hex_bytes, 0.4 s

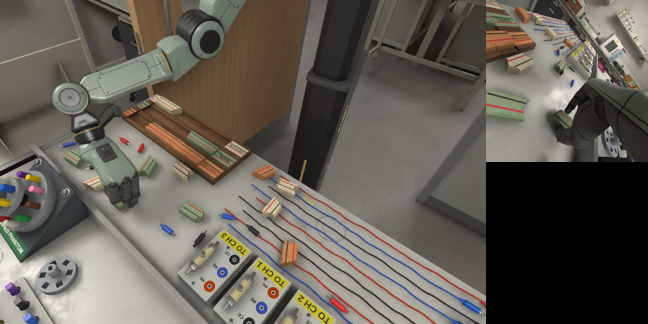R -288 612 459, -11 99 -13, 77 0 -63, 21, tips 19 28 149, 20 84 150, 8 52 90, -13 48 80. Base. Camera 637, 2 72 70, 100 -3 0

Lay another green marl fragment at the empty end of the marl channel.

80280180F800800800FAA80E85F7E980E7957EC8017FF7E38067F77ED800800800
